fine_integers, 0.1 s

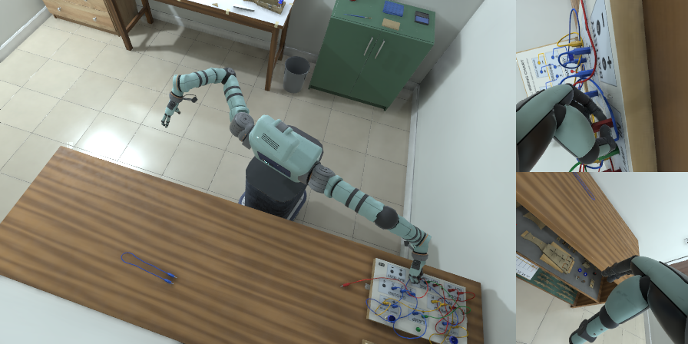R 244 -554 189, -1 -15 -99, 100 -1 -1, 81, tips 13 -10 103, 18 89 104, 3 90 105. L 188 834 39, 13 73 -67, -99 13 -5, 2, tips 13 -28 89, 15 -46 93, 5 -38 53. Base. Camera 796 240 1384, -42 -21 -89, -56 82 7
24399,-55414,18950,21618,21419,-1726,8060,1262,-1036,10329,1782,8899,10428,339,8962,10528,18820,83407,3900,-15986,17864,6622,159,1331,-2805,8936,1539,-4624,9272,522,-3825,5257,0,0,0

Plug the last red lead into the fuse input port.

24406,-55188,19109,21598,21396,-1760,8060,1262,-1036,10329,1782,8899,10428,339,8962,10528,18681,83511,2887,-16043,17921,6637,0,1815,-4747,7704,2063,-2393,7411,522,-3825,5256,-3,0,2
